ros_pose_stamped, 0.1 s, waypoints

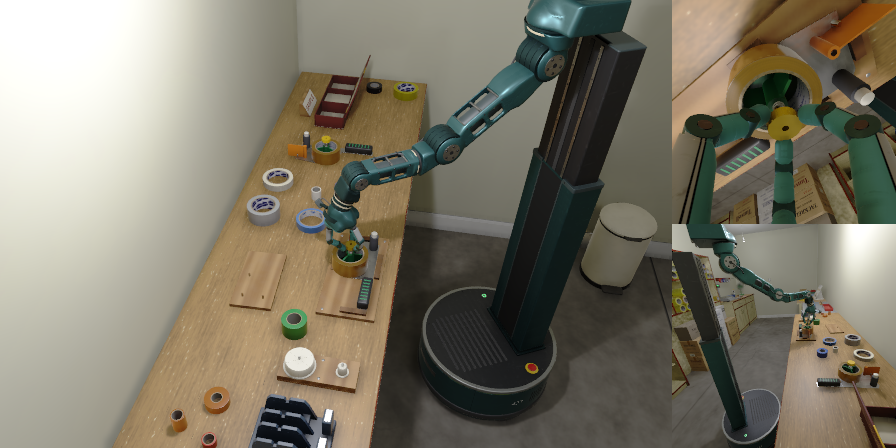R 622 62 105, -25 1 -97, -97 5 25, 30, tips 0 -23 153, 21 12 153, -20 11 152. Base. Camera 1043 1261 1290, -23 -72 -66, -96 29 1
pose: {position: {x: 0.6224, y: 0.0622, z: 0.1055}, orientation: {x: 0.684, y: -0.718, z: -0.093, w: 0.089}}
gripper: {position: 0.0299}
thumb: {thumb_x: 0.0000, thumb_y: -0.0231, thumb_z: 0.1532}
index: {index_x: 0.0206, index_y: 0.0119, index_z: 0.1529}
middle: {middle_x: -0.0198, middle_y: 0.0114, middle_z: 0.1524}
base: {forward: 0.0000, left: 0.0000, turn_left: 0.000}

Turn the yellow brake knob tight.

pose: {position: {x: 0.6213, y: 0.0630, z: 0.1056}, orientation: {x: 0.608, y: -0.783, z: -0.105, w: 0.081}}
gripper: {position: 0.0142}
thumb: {thumb_x: 0.0000, thumb_y: -0.0181, thumb_z: 0.1512}
index: {index_x: 0.0126, index_y: 0.0079, index_z: 0.1498}
middle: {middle_x: -0.0148, middle_y: 0.0084, middle_z: 0.1504}
base: {forward: 0.0001, left: 0.0000, turn_left: 0.000}
